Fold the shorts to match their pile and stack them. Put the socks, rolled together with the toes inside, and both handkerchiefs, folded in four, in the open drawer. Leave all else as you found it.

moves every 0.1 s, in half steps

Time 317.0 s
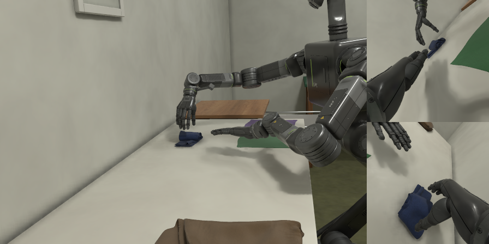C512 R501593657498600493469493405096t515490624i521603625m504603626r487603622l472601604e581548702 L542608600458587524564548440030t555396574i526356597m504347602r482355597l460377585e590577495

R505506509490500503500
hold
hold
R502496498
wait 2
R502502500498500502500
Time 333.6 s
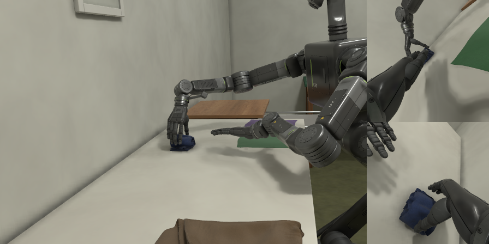C512 R492600630502600505468506405096t515488623i521604625m503606626r487607622l472604602e567550683 L542608600458587524565548440030t555396574i526356597m504347602r482355597l460377585e590577495

R502520500
R502520500
R502518500
R502514500
R502512502
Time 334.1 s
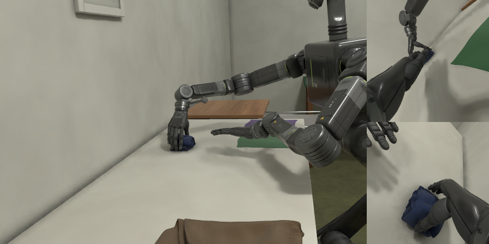C512 R492606630502600505468506405096t515488623i521604625m503606626r487607622l472604602e567553682 L542608600458587524565548440030t555396574i526356597m504347602r482355597l460377585e590577495

hold
hold
hold
Rt500507502i500497501m501497500r500497500l500498501
Rt500513502i500492501m501492500r500492500l500494503
R502498500t500516501i500488500m500489499r500488500l500492504
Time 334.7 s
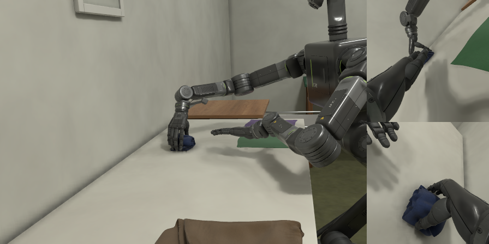C512 R492607631502600505468506405088t516496625i521598627m504601626r487601622l472600604e567553682 L542608600458587524565548440030t555396574i526356597m504347602r482355597l460377585e590577495

Rm500489500r500488500
Rt499509499m500488500r500488500l501495502
Rt499511500i500494499m500488500r500488500l501493503
Rt500514500i500489500m500488500r500488500l501489503
Rt500513500i500487500m500488500r500488500l500485502
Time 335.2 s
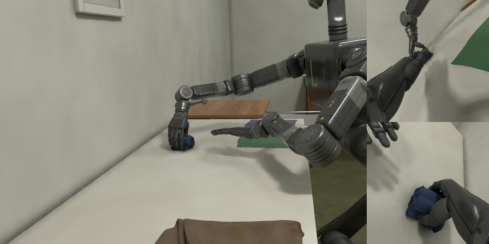C512 R492607631502600505468506405055t515514625i521584625m504583625r487582622l473588609e567553682 L542608600458587524565548440030t555396574i526356597m504347602r482355597l460377585e590577495

Rt500510500i500488500m500488500r500488500l500487501
Rt500509500i500488500m500488500r500488500l500490500
Rt500509500i500488500m500488500r500488500l500490500
Rt500509500i500488500m500493500r500494500l500490500
Rt500504500i500495500m500494500r500495500l500495500
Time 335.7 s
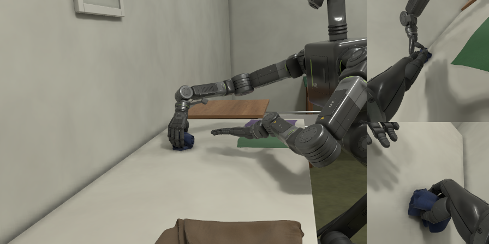C512 R492607631502600505468506405029t515523625i521567626m504568626r487567622l473570610e567553682 L542608600458587524565548440030t555396574i526356597m504347602r482355597l460377585e590577495

Rt500506500i500495500m500496500l500495500
Rt500504499i500498500m500498500r500495500l500495500
Rt500511498i500494499m500497499r500494500l500493500
Rt501517496i500491498m500495498r500494500l500494500
Rt501518495i500490497
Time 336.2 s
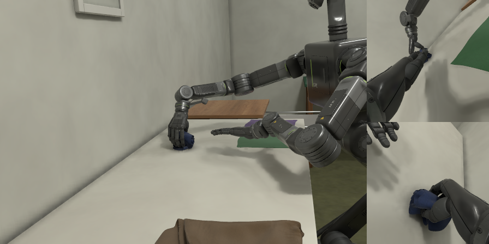C512 R492607631502600505468506405020t516529624i521563625m504564625r487561622l472562610e567553682 L542608600458587524565548440030t555396574i526356597m504347602r482355597l460377585e590577495

Rt501515496i500492498m500496499
R502498500t500512497r500497499
Rt500509498i500495499
R502498502t500508498l500499500
Rt500506498i500496499
R502498502t500505499i500496499m500498500
R502498502t500504499i500497499m500499500
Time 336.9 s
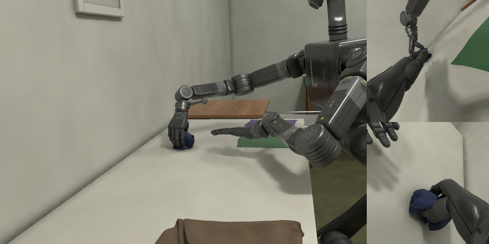C512 R492607631502600505468506405019t516529624i521563625m504563625r487559622l472560610e567553682 L542608599458587524565548440030t555396574i526356597m504346602r482355597l460377585e590577495

Rt500503500
R502498502i500498500
R502496502t499503500
Rr501498500l500499500
Rr501497500
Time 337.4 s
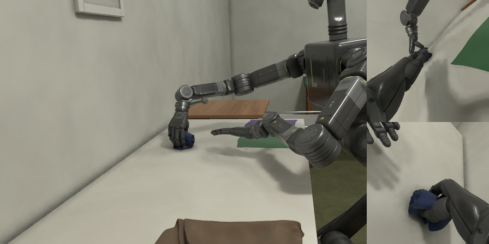C512 R493607632502600505468506405021t515527625i521564626m504563625r487559622l472560610e567553682 L542608599458587524565548440030t555396574i526356597m504347602r482355597l460377585e590577495

R502498502
R502496502l500499500
hold
R502496500
R502496502
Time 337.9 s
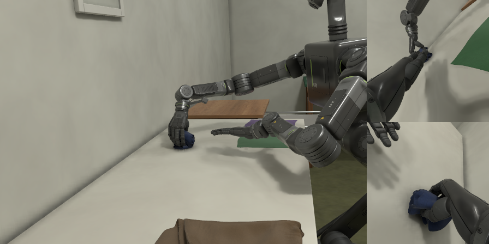C512 R493606632502600505468506405021t515527625i521563626m504563625r488558622l472558610e568553683 L542608600458587524565548440030t555396574i526356597m504347602r482355597l460377585e590577495

hold
hold
R502496500
R502496502
hold
R504496500
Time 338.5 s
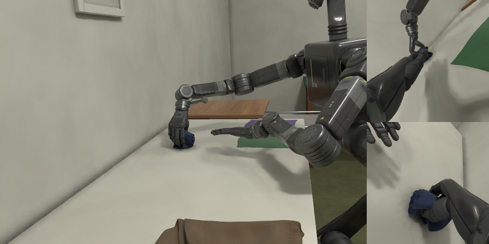C512 R493606633502600505468506405022t515527625i521563626m504563625r488558622l472558610e568553683 L542608600458587524565548440030t555396574i526356597m504347602r482355597l460377585e590577495

R504496500
R502496502
R502496502
hold
R502496500
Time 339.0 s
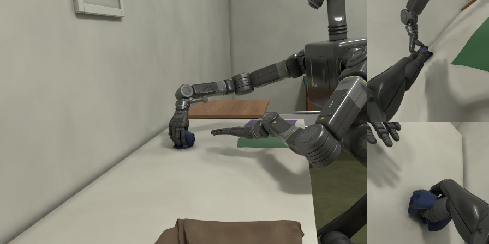C512 R493606633502600505468506405022t515527625i521563626m504563625r488558622l472558610e568553684 L542608600458587524565548440030t555396574i526356597m504346602r482355597l460377585e590577495

hold
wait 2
R502482500
R502468500
R504458501
R507456505e499476510
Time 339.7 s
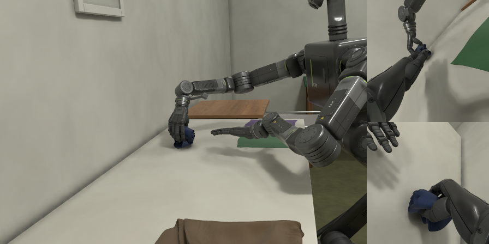C512 R493602633502600505468506405021t515527625i521563626m504563625r488558622l472558610e568551685 L542608600458587524565548440030t555396574i526356597m504347602r482355597l460377585e590577495

R509454509502502500500
R514454512502506500500
R520458518500510500500
R525458521498510500500
R529464525500508500500
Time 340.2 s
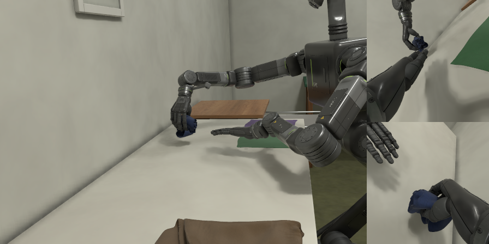C512 R497590638502600505463506407022t515527625i521563626m504563625r488558622l472558610e571546692 L542608600458587524565548440030t555396574i526356597m504346602r482355597l460377585e590577495

R531468526500508500500
R531472524500508500500
R529480521
R518488512500502498500
R507494505
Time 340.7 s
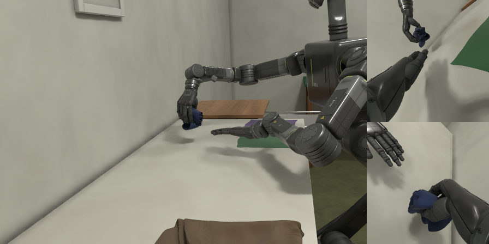C512 R504584644502600505458506409021t515527625i521563626m504563625r488558622l472558610e577544700 L542608600458587524564548440030t555396574i526356597m504347602r482355597l460377585e590577495

R502496498
hold
hold
hold
hold
R509494505500510502500 L498488482500494496500
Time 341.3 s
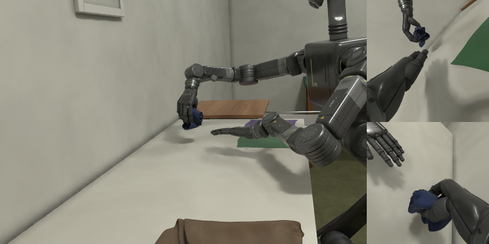C512 R504584644503600505458506409021t515527625i521563626m504563625r488558622l472558610e577544700 L542608600458587524565548440030t555396574i526356597m504347602r482355597l460377585e590577495

R518492512500520502500 L492476465499486490500
R523488519500526500500 L486466451499482488500
R525488519500528500500 L485464447498480486500
R527486521500532500500 L483462442498476486500
R529488523502534500500e536482534 L482460438498476484500e489464475
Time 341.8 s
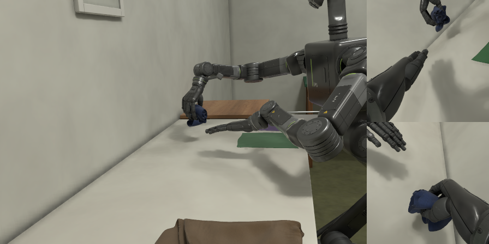C512 R510581649504600505436506424021t515527625i521563626m504563625r488558622l472558610e585542707 L538600586465592515580538453030t555396574i526356597m504347602r482355597l460377585e589571489

R529486525502536500500 L480456434498474482500e489458473
R531484524500538500500 L479456430498474482500e493458475
R531484524500540500500 L479454430498472482500e493458477
R533486526500540500500 L479454428496472480500
R533484526500538500500 L479454428496472480500
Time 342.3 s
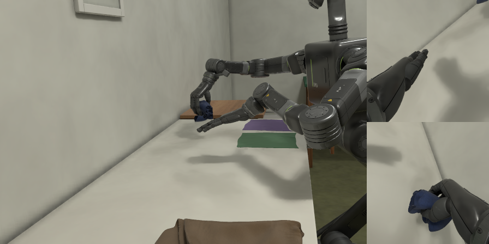C512 R518578656505600503413506450021t514527625i521563626m504563625r488558622l472558610e595538715 L533589567479598506594522474030t555396574i526356597m504346602r482355597l460377585e587560482

R531484526500538500500 L479456428498472482500
R529486525500538500500 L480456432498474482500
R529486523500536500500 L480458434498476482500
R529486521500532498500 L480460440498478484500
R527488521502530498500 L483464444496478486500
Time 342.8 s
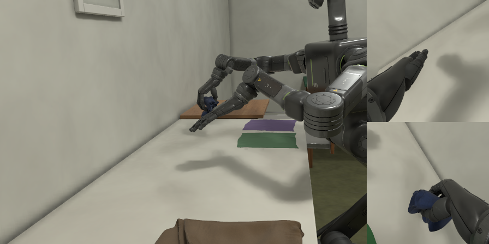C512 R524576662506600502403506478021t514527625i521563626m504563625r488557622l472558610e603535720 L528579552493600502600507494030t555396574i526356597m504346602r482355597l460377585e587551478

R523488519502528500500m500499500 L486468449497480488500
R520490516500524500500 L489472457499484490500e497474494
R513492506 L493482475499490494500e497480494
R504496501500504500500m500499500 L499492490e498492498
hold
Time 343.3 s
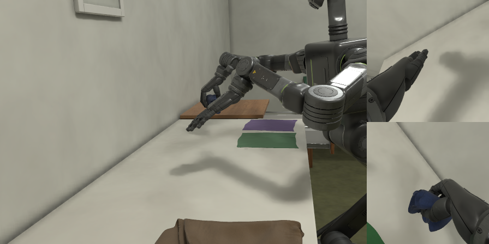C512 R528574666506600501400506494021t514527625i521563626m504563626r488557622l472558610e606534721 L526574543500600500600500507030t555396574i526356597m504346602r482355597l460377585e586546477

hold
Ri500497499r500498499
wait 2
B498500499
B496499497
R504496500 B495499496
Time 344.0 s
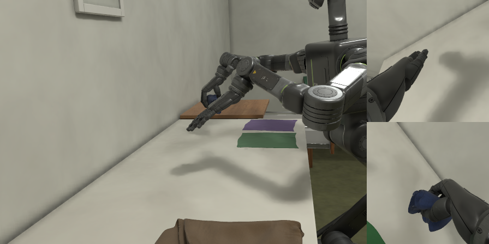C512 R529574666506600501400506494020t514527625i522562625m504562626r488557622l472558610e607534721 L526574544500600500600500506030t555396574i526356597m504346602r482355597l460377585e587546477

B494499496
B493499495
B492498494
B491498494
B490498494
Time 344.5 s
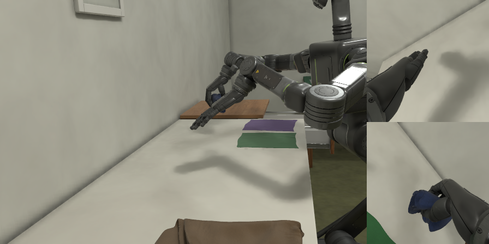C512 R535574670506600501400506496020t514527625i522562625m504562626r488557622l472558610e614534723 L529574547500600500600500504030t555396574i526356597m504346602r482355597l460377585e588546479

B490498493
B490498492
B490498492
B490498493
B490498493
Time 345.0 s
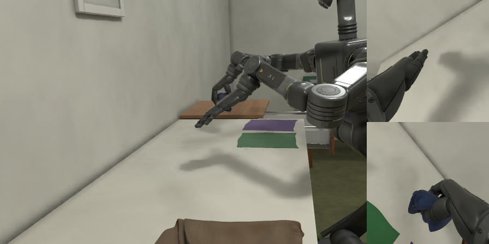C512 R542574674506600500400506499020t514527625i522562625m504562626r488557622l472558610e623534725 L533574552500600500600500501030t555396574i526356597m504346602r482355597l460377585e591546482

B490498493
B490499494
B491499494
B493499495
B494498495
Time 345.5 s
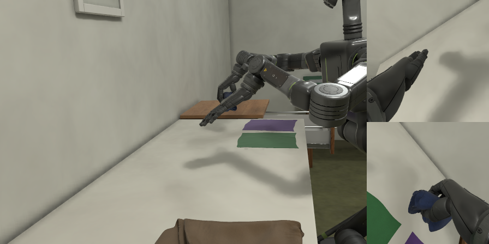C512 R549574678506600500400506501020t514527625i522562625m504562626r488557622l472558610e631534727 L538574555500600500600500499030t555396574i526356597m504346602r482355597l460377585e593546485

B495499497
B496499497
hold
B498500499
B491498494
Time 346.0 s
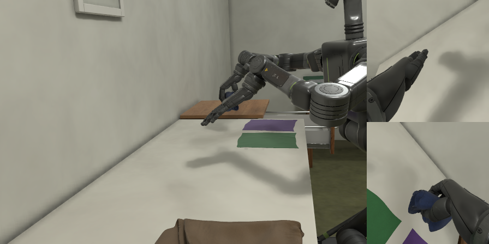C512 R551574679506600500400506502020t514527625i522562625m504562626r488557622l472558610e634534728 L539574557500600500600500498030t555396574i526356597m504346602r482355597l460377585e594546486

B477496484
B462493473
B454492468
B456492470
B467495478
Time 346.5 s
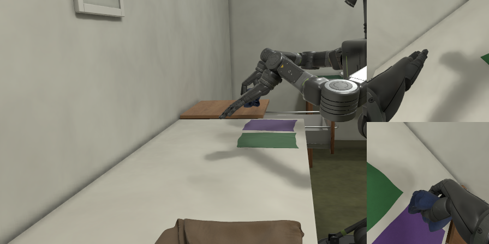C512 R582573693505600500401505512020t514527625i522562625m504562626r488557622l472558610e665533733 L558573572499600500599501488030t555396574i526356597m504346602r482355597l460377585e603546494

B484497488
B493495493
B488487487
B475476477
B463468468
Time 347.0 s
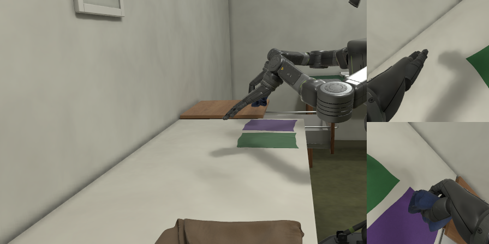C512 R594575703507600500402507517020t514527625i522562625m504562626r488557622l472558610e681534738 L563575584501600500599499483030t555396574i526356597m504346602r482355597l460377585e607546504

B456463463
B454461461
B457463463
L489506495 B464470469
B476479478
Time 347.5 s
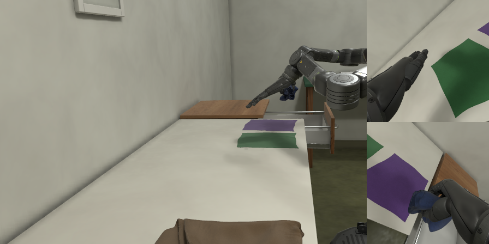C512 R633574728506600498405506529020t514527625i522562625m504562626r488557622l472558610e725534752 L588573614499600500596500471030t555396574i526356597m504346602r482355597l460377585e621546530

B487489488
hold
hold
hold
hold
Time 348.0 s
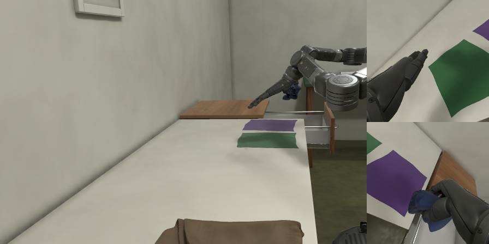C512 R638574730506600499405506531020t514527625i522562625m504562626r488557622l472558610e732534753 L590574617500600500595500469030t555396574i526356597m504346602r482355597l460377585e623546533

hold
hold
hold
hold
hold
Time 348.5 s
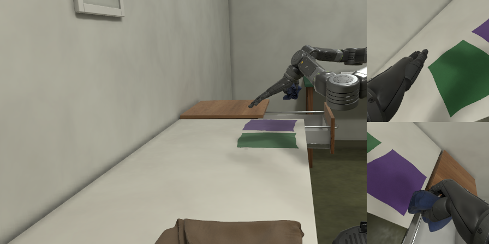C512 R639574731506600498405506531020t514527625i522562625m504562626r488557622l472558610e732534754 L591574618500600500595500469030t555396574i526356597m504346602r482355597l460377585e623546534

hold
hold
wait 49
B500498500
B501496500
B501495501
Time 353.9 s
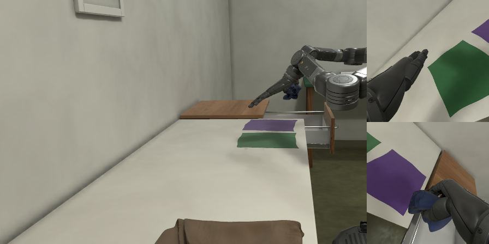C512 R639574732506600499405506531020t514527625i522562625m504562626r488557622l472558610e732534754 L591574619500600500595500469030t555396574i526356597m504346602r482355597l460377585e623546534

B501494501
B502493501
B502492500
B502491500
B502490501
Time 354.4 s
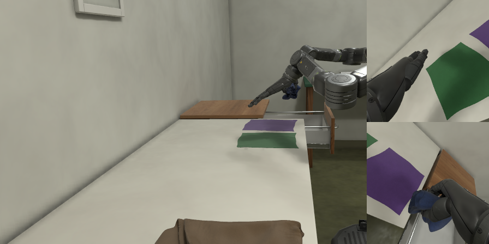C512 R639574736506600499405506531020t514527625i522562625m504562626r488557622l472558610e732534758 L592574623500600500595500469030t555396574i526356597m504346602r482355597l460377585e624546538

B502490501
B502490501
B503490501
B503489501
B502490501
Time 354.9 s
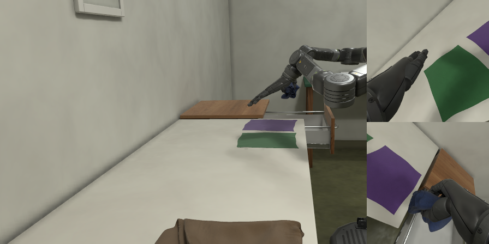C512 R639574741506600499405506531020t514527625i522562625m504562626r488557622l472558610e732534764 L592574628500600500595500470030t555396574i526356597m504346602r482355597l460377585e625546543

B502491501
B502491501
B502491500
B501493500
B501494500
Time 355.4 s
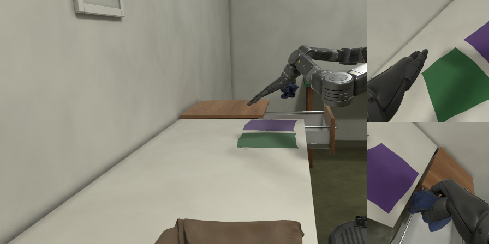C512 R639574746506600498405506530020t514527625i522562625m504562626r488557622l472558610e732534768 L593574632500600500595500470030t555396574i526356597m504346602r482355597l460377585e625546548

B501495501
B501496501
hold
hold
B500499500
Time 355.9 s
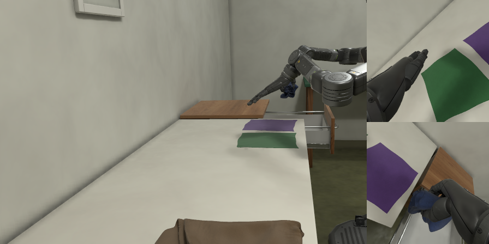C512 R639574747506600498405506530020t514527625i522562625m504562626r488557622l472558610e732534770 L593574633500600500595500470030t555396574i526356597m504346602r482355597l460377585e626546549

B501498500
B501497500
B501495500
B501493500
B502492501
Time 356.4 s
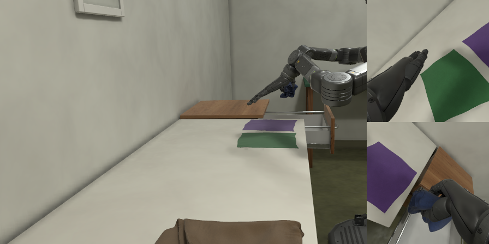C512 R639574749506600499405506530020t514527625i522562625m504562626r488557622l472558610e732534772 L593574635500600500595500470030t555396574i526356597m504346602r482355597l460377585e626546551

B502492501
B502491501
B502491501
B502490501
B502490501
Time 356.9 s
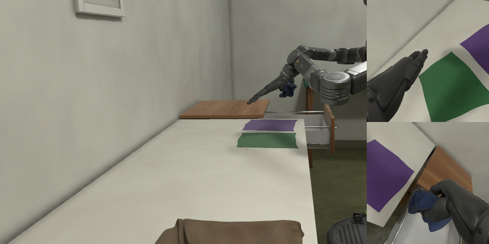C512 R639574754506600499405506530020t514527625i522562625m504562626r488557622l472558610e732534777 L593574640500600500596500470030t555396574i526356597m504346602r482355597l460377585e627546556

B503489500
B503490501
B502490501
B502491501
B502491500
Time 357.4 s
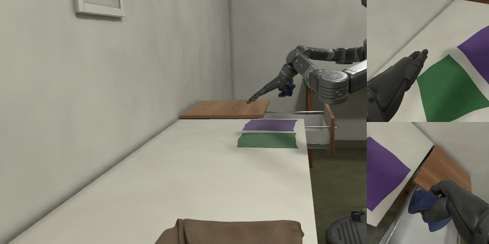C512 R639574759506600499405506529020t514527625i522562625m504562626r488557622l472558610e732534783 L594574645500600500596500471030t555396574i526356597m504346602r482355597l460377585e627546561

B502492500
B501493501
B501495501
B501496501
B501497500
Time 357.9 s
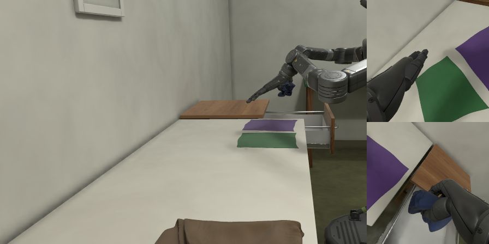C512 R639574762506600499405506529020t514527625i522562625m504562626r488557622l472558610e732534786 L594574648500600500596500471030t555396574i526356597m504346602r482355597l460377585e628546564

hold
hold
B500499500
B501497500
B501495500
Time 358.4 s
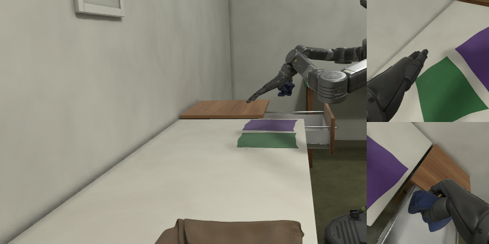C512 R639574763506600499405506529020t514527625i522562625m504562626r488557622l472558610e732534787 L594574648500600500596500471030t555396574i526356597m504346602r482355597l460377585e628546565

B501494501
B501493501
B502492501
B502491500
B502491501
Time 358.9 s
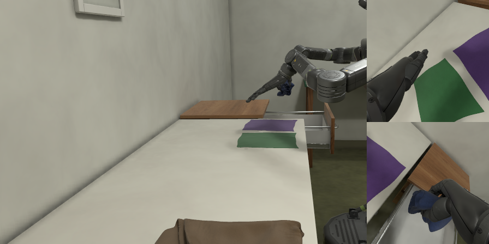C512 R639574767506600499405506529020t514527625i522562625m504562626r488557622l472558610e732534791 L594574653500600500596500471030t555396574i526356597m504346602r482355597l460377585e628546569

B502490501
B503490501
B503489500
B502490501
B502490501
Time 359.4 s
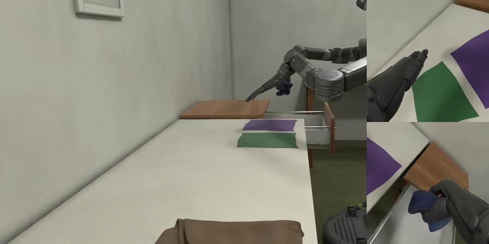C512 R639574772506600499404506529020t514527625i522562625m504562626r488557622l472558610e732534797 L595574658500600500596500471030t555396574i526356597m504346602r482355597l460377585e629546574

B502491501
B502491500
B502492501
B502493501
B501494501
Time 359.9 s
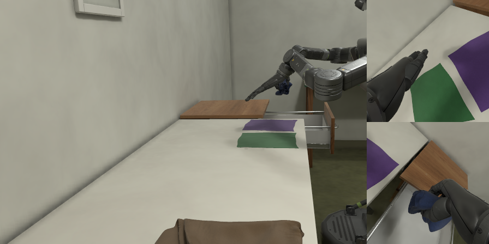C512 R639574777506600499404506528020t514527625i522562625m504562626r488557622l472558610e732534801 L595574662500600500596500472030t555396574i526356597m504346602r482355597l460377585e629546578

B501495500
B501497500
hold
B500499500
B500498500
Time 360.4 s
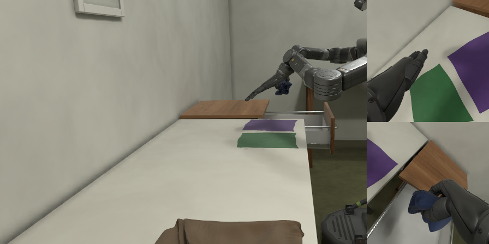C512 R639574778506600499404506528020t514527625i522562625m504562626r488557622l472558610e732534803 L595574663500600500596500472030t555396574i526356597m504346602r482355597l460377585e630546580

B500496500
B501495501
B502493501
B502492501
B502490500
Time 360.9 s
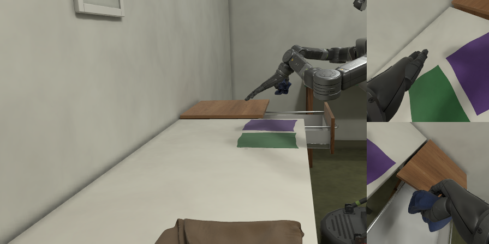C512 R639574781506600499404506528020t514527625i522562625m504562626r488557622l472558610e732534806 L595574666500600500596500472030t555396574i526356597m504346602r482355597l460377585e630546583

B502490501
B502490501
B502491501
B502491500
B502492500
